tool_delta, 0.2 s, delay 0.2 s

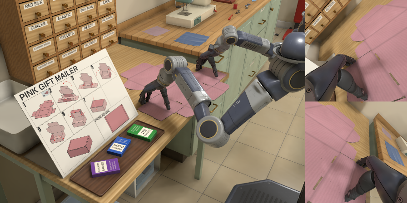R 276 734 1427, 6 100 -6, -69 9 72, 96, tips 15 -12 123, 21 106 124, 4 108 125, -13 107 122, -28 104 102. L 20 734 1129, 7 100 -5, 79 -9 -61, 96, tips 15 12 123, 21 -106 124, 4 -107 125, -13 -107 122, -28 -104 102. Base. Camera 1554, 0 54 84, 100 0 0

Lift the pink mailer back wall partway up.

R488468504502499485500t500500500i500500500m499496501r500500500 L505575508499501487500t500500500i500500500m500502501 B500500500
